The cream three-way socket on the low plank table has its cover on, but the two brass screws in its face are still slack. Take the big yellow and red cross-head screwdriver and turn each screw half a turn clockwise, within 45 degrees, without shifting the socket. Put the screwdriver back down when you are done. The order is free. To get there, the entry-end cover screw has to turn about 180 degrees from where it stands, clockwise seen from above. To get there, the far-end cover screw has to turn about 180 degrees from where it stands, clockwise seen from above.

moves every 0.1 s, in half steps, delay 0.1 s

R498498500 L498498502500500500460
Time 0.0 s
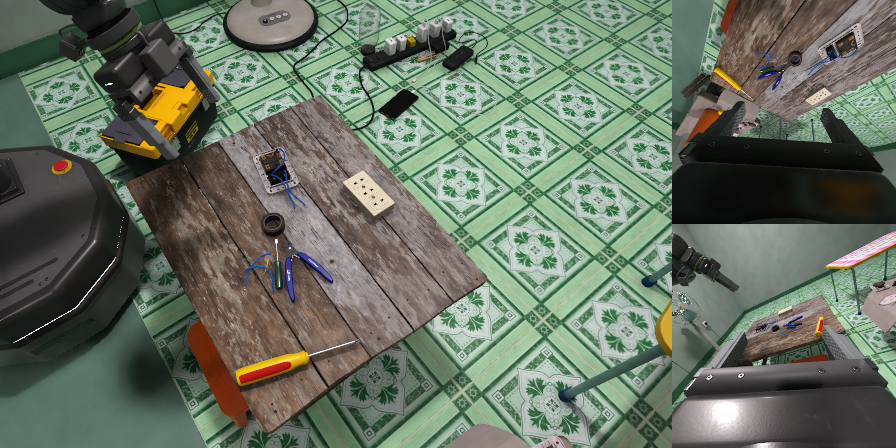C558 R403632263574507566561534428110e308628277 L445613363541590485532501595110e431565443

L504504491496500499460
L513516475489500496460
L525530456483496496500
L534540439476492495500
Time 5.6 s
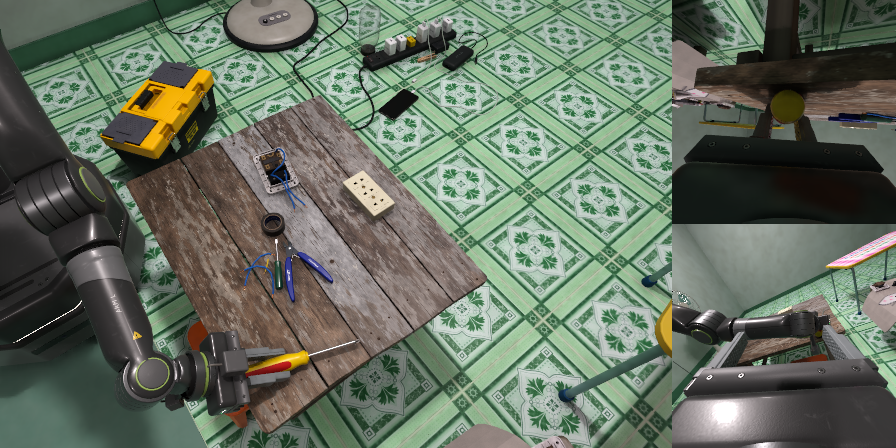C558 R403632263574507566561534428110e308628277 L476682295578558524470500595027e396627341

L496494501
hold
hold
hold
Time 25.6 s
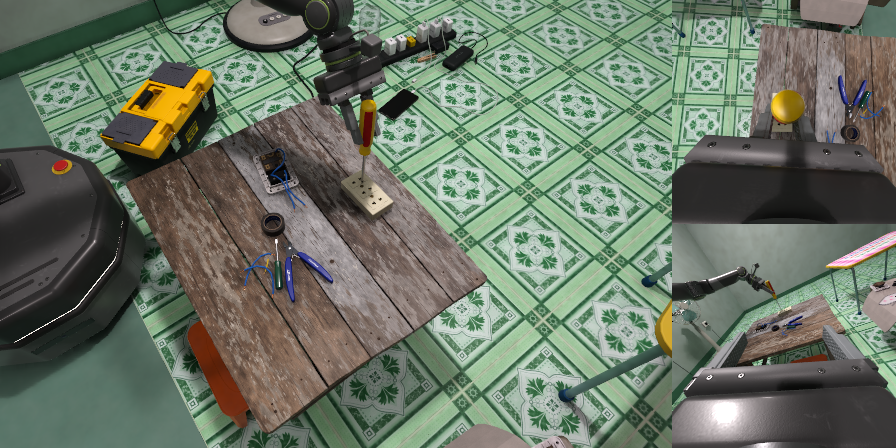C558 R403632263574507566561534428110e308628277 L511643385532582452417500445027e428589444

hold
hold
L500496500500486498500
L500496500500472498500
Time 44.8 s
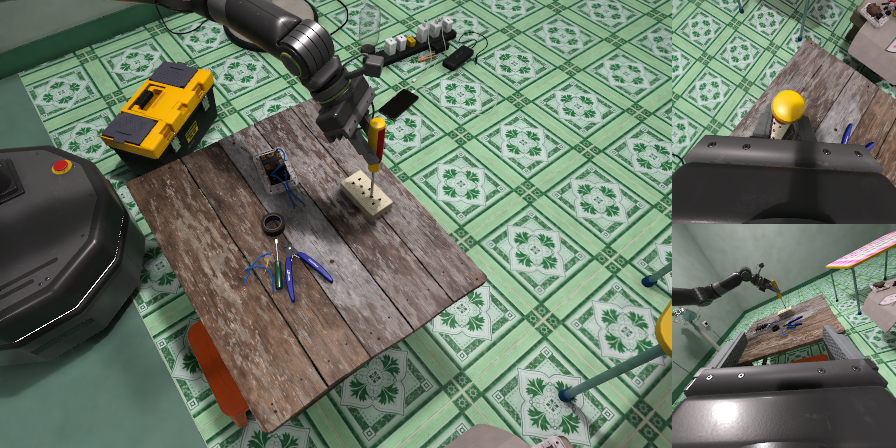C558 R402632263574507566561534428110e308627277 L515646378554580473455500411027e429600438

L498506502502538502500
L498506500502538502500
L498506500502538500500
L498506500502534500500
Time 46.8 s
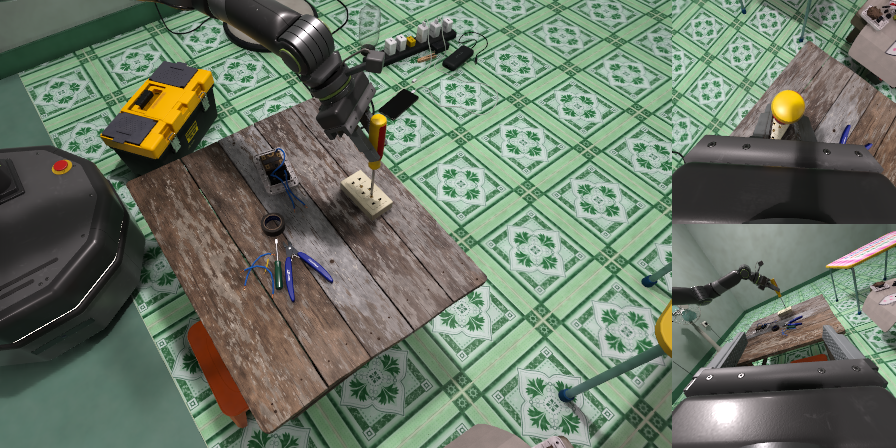C558 R403632263574507566561534428110e308628277 L516644378556580479465500406027e429598438

L499496504500438500500
L499496504500438500500
L499496504500438500500
L497498503502438500500
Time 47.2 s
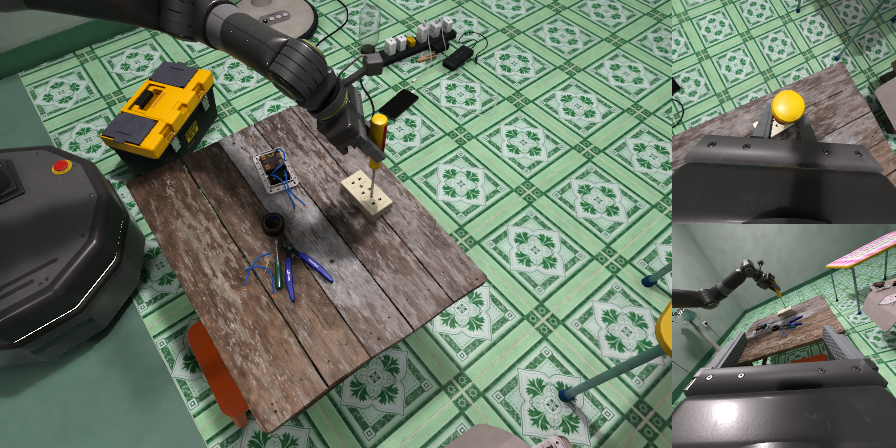C558 R403632263574507566561534428110e308628277 L516643378559580507512500401027e431606427

L497498503502438500500
L497498503500442500500
L497498503500456500500
L496498501500472500500
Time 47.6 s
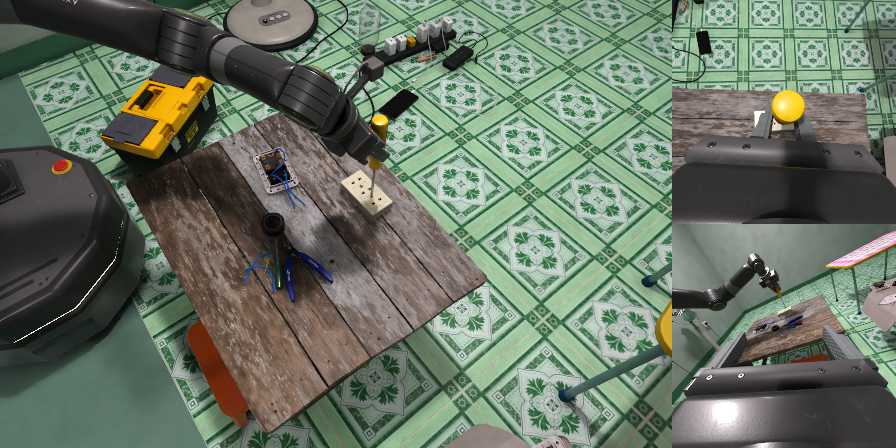C558 R403632263574507566561534428110e308628277 L516643379550580532554500416027e433611410

L498504500
L498508502
L498510502500500500500
L498506500
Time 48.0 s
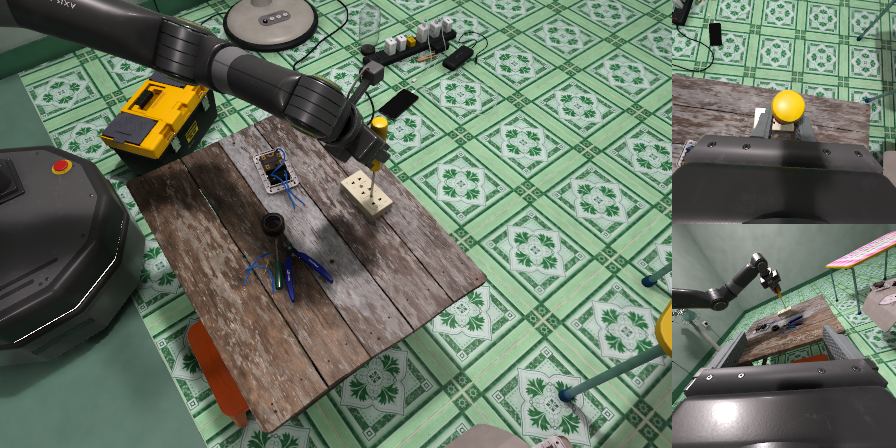C558 R403632263574507566561534428110e308628277 L516645379547580536561500421027e434612405

L498502498
L498500500
hold
hold
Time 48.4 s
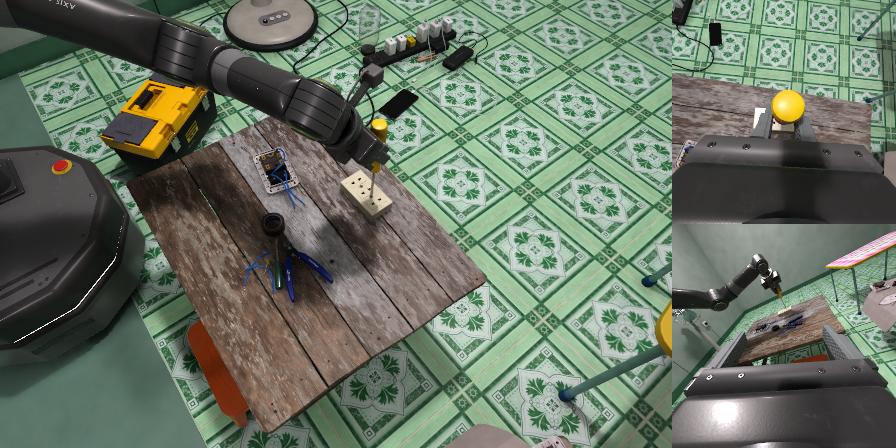C558 R402632263574507566561534428110e308628277 L516646379547580536561500421027e434613405

L496502499500504498500
L496502499500510498500
L496504499500520500500
L496506499500526500500
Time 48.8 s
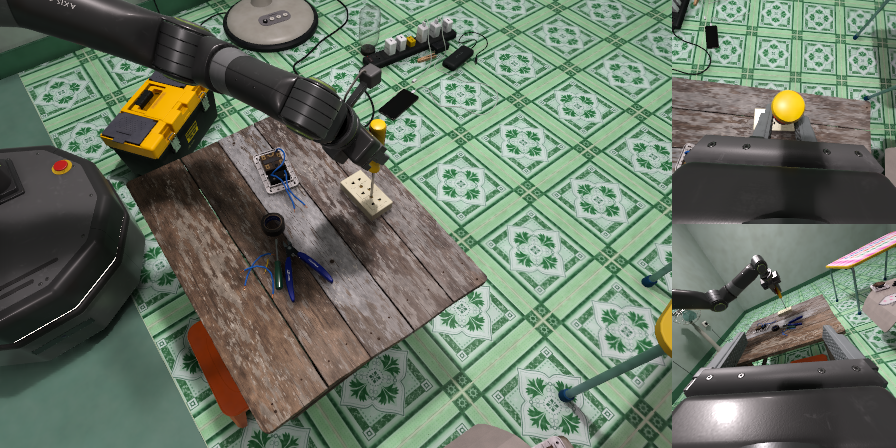C558 R403632263574507566561534428110e308628277 L516646379550580534556500417027e433613407

L496506499500532500500
L498506500500536502500
L498506500498538502500
L498506500500540502500
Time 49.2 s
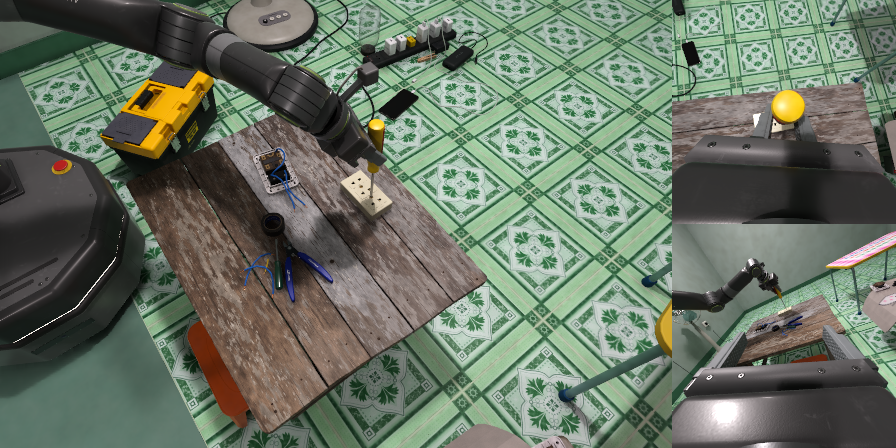C558 R402632263574507566561534428110e308628277 L515646379557579520534500406027e431613416

L498506500500538502500
L498506500500538502500
L498506500500538502500
L498506500500538502500
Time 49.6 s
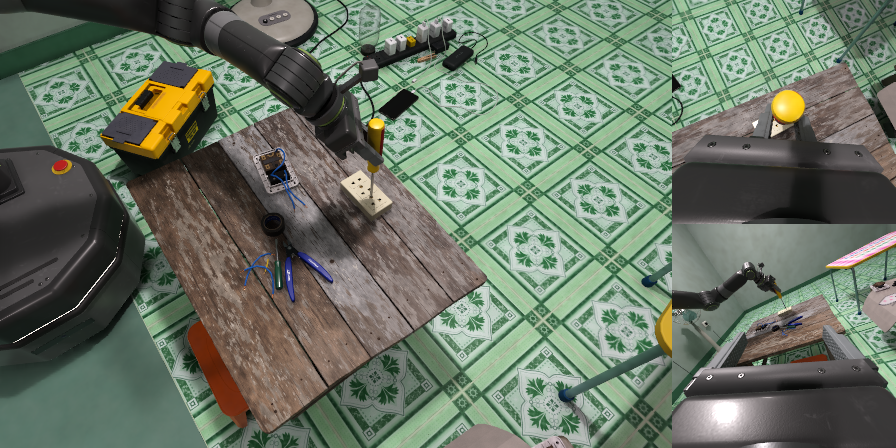C558 R402632263574507566561534428110e308627277 L515646378561579503505499400027e430609427

L498506500500540502500
L498506500502540502500
L498506502502538502500
L498506502500538502500
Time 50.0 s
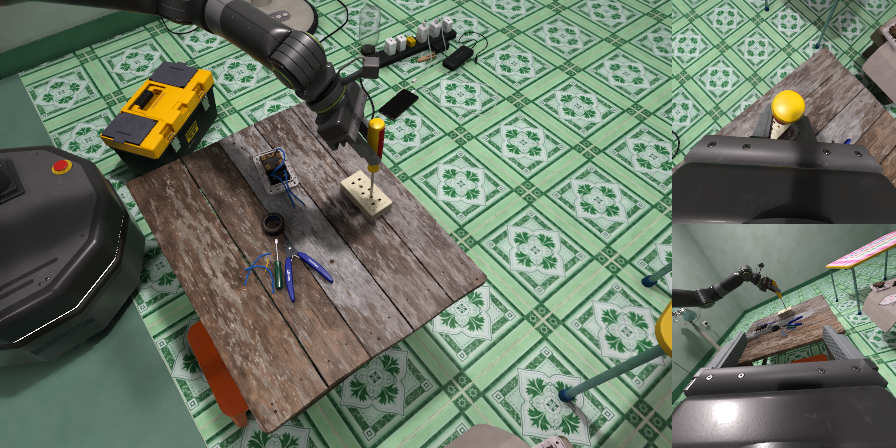C558 R402632263574507566561534428110e308627277 L515646378559580485475500403027e429603434

L498506502502538500500
L498506502502538500500
L498506502502538500500
L498506502502538500500
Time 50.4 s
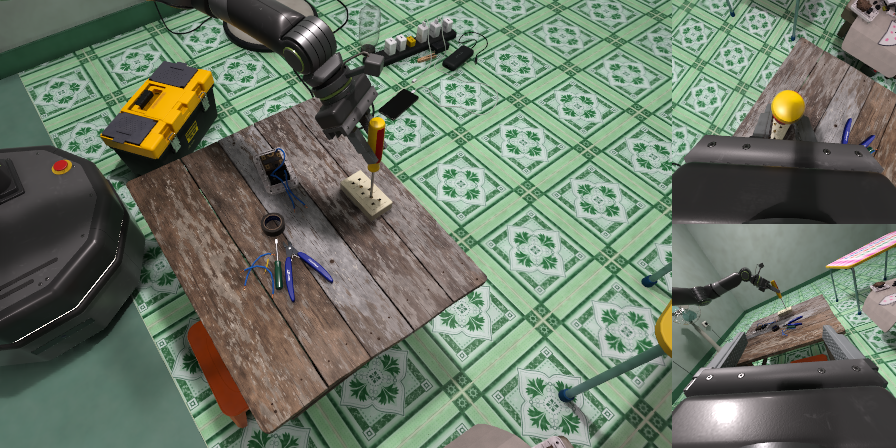C558 R402632263574507566561534428110e308627277 L515646378552580468449499414027e428598439

L498506502502538500500
L498506502502536500500
L498506500502532500500
L498506500504528499500
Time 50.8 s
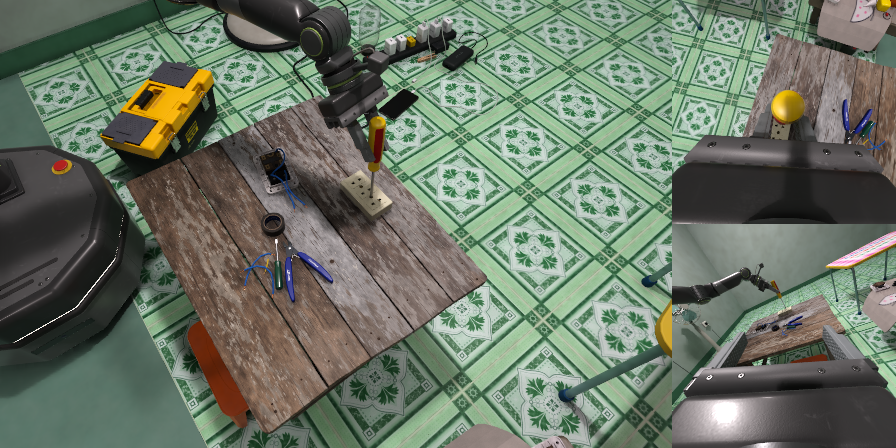C558 R402632263574507566561534428110e308627277 L515646378541579455427499432027e429596439

L498506500504522499500
L498506502502514500500
hold
L498506502502502500500
